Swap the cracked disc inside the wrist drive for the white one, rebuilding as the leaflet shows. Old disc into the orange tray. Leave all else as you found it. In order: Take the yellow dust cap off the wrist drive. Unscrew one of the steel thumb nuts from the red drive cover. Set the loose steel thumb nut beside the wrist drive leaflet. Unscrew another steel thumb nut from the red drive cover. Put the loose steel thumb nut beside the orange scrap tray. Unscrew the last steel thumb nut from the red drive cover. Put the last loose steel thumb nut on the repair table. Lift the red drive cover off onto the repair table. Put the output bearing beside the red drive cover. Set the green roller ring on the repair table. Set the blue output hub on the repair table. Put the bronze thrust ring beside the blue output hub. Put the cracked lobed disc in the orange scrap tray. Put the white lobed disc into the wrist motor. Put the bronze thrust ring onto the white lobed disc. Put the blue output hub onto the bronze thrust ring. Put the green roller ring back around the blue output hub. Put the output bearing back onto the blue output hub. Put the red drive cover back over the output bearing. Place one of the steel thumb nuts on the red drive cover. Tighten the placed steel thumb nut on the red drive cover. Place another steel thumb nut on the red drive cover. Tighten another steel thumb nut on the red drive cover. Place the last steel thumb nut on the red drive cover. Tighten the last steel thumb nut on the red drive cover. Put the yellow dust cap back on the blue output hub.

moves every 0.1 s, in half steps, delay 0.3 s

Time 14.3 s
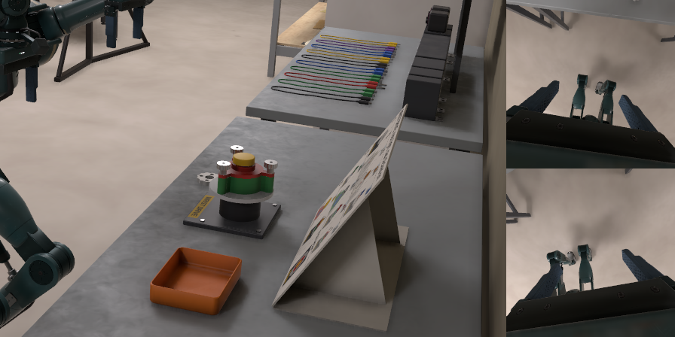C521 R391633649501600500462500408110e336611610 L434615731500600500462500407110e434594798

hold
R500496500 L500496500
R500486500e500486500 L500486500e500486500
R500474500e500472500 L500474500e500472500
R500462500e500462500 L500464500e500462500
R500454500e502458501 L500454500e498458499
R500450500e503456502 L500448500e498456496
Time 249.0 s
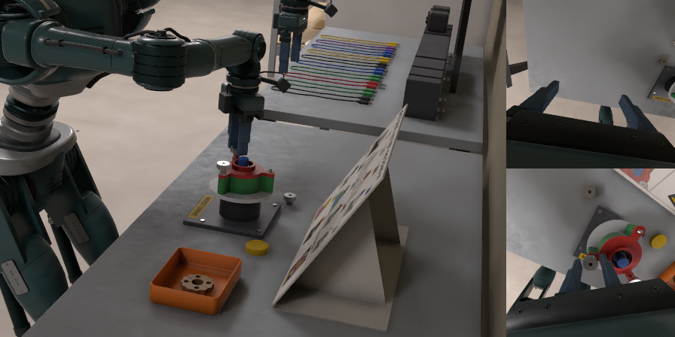C521 R505648651500600500563501422033e469586585 L532622730500600500472500404110e481576785

R501500498500500500500
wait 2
R501500498500550500500
R501500498498598499500
R500500500498616499500
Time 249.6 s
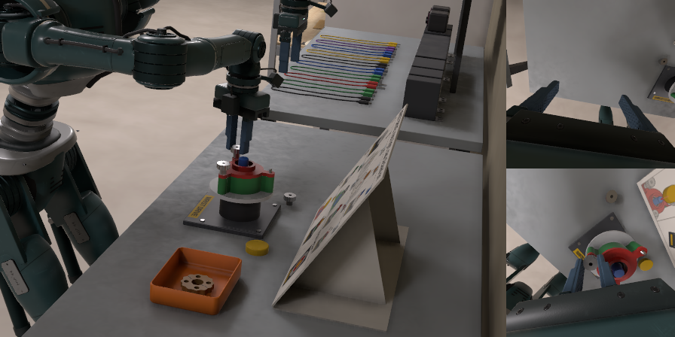C521 R505648651500600500577500436025e469586585 L532622730500600500472500404110e481576785

R500500500497616500500
R500500500497618500500
R500500500498616499500
R500500500498616499500
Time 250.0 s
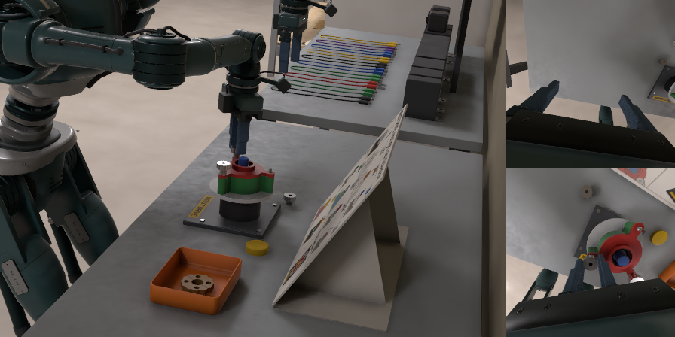C521 R505648651500600500518500402025e469586585 L532622730500600500472500404110e481576785

R502500501498618499500
R502500501497618500500e500490503
R500500503499616502500
R500500503499616502500
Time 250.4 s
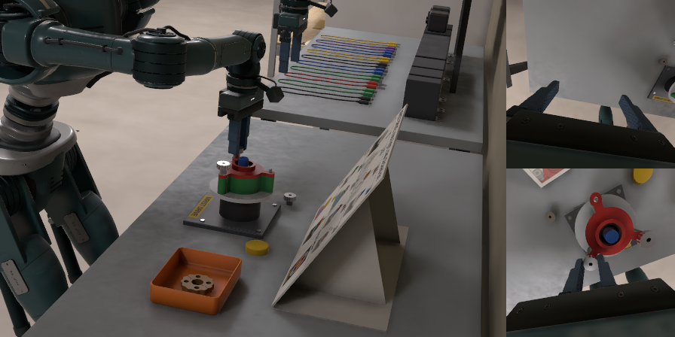C521 R505648651500600500435500424025e469585584 L532622730500600500472500404110e481576785

R500500503499616502500
R503500502497618500500
R503500502498618499500
R503500502500618500500
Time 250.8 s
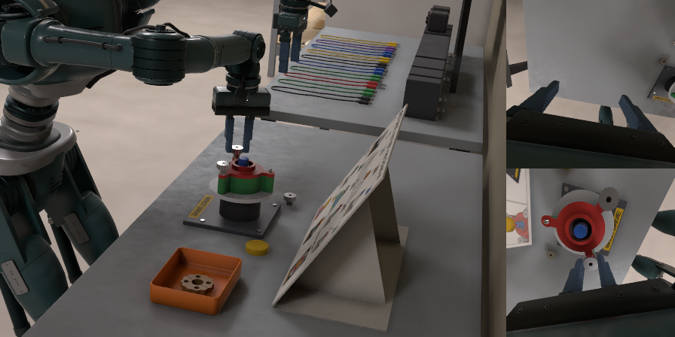C521 R505648651500600500400500502025e469584585 L532622730500600500472500404110e481576785

R503500502500616500500
R503500502498616499500
R503500502498616499500e500490503
R503500502498616499500
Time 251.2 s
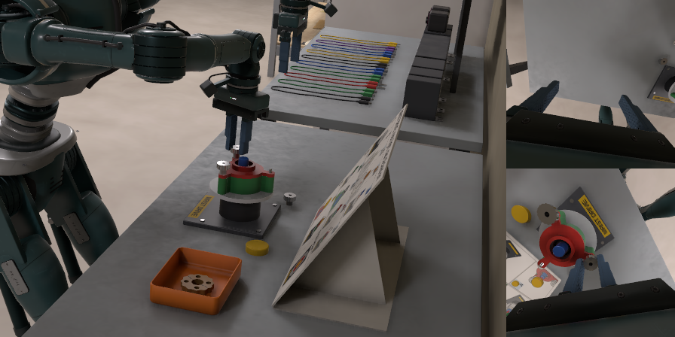C521 R505648651499600500439500579025e469583585 L532622730500600500472500404110e481576785

R504500501498618499500
R504498501498616499500
R503498500498618499500
R503498500498618499500
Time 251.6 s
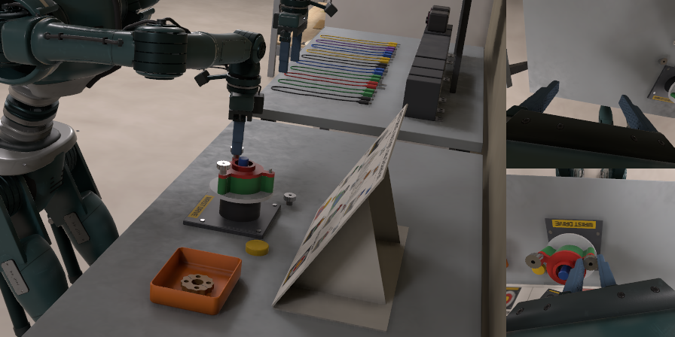C521 R505648651499600500522500598025e469582585 L532622730500600500472500404110e481576785

R503498500497618500500e501486506
R503498500497618500500
R503498500497610500514
R503498500497568500508
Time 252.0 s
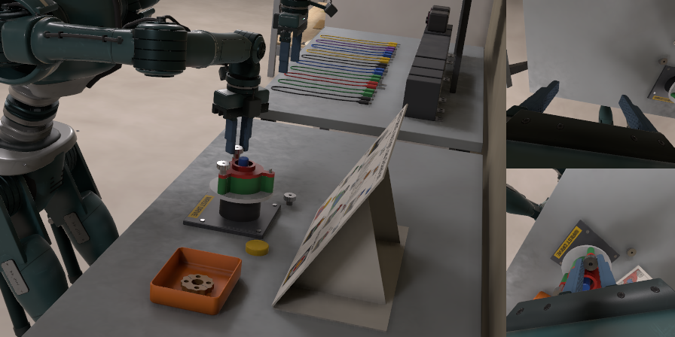C521 R505648651500600501589500545025e469580585 L532622730500600500472500404110e481576785

hold
hold
R500500500500492500500
R500500500500452500500
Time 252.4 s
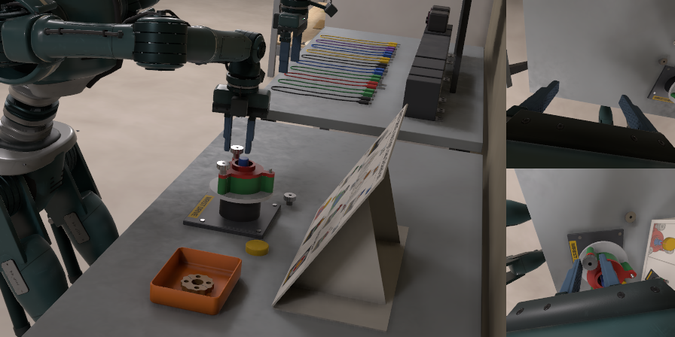C521 R505648651500600500599500483033e469578586 L532622730500600500472500404110e481576785

R500500500502408501500
R500500500502388501500
R500500500503386500500
R498502499501384498500
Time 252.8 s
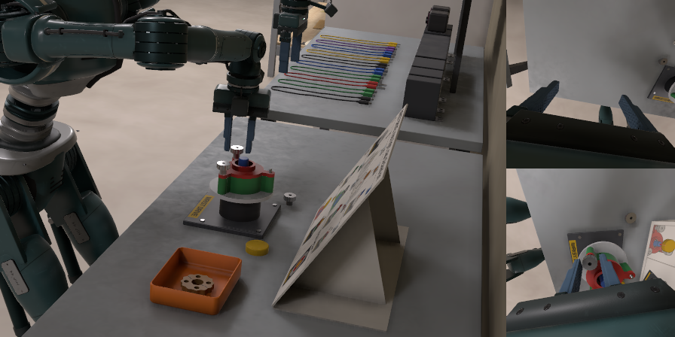C521 R505648651500600500600500508033e469579586 L532622730500600500472500404110e481576785

R500500500500384500500
R500500500500384500500e502502504
R499500502502386501500
R500500500503386500500
